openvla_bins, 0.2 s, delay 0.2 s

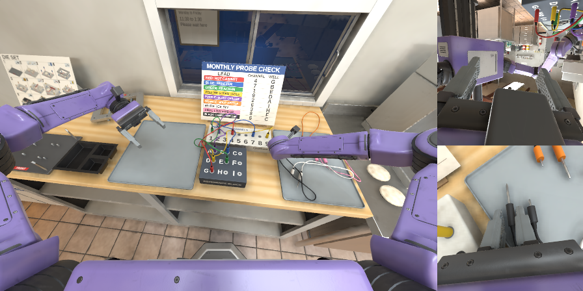R 309 3 729, 41 -3 91, 82 45 -35, 21. L -236 -39 514, 74 66 -6, 64 -68 37, 94. Base. Head 0 52. Camera 595, 0 -62 -78

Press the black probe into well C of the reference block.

128 128 128 128 128 128 0 128 128 128 128 128 128 255 128 128 128 128 128
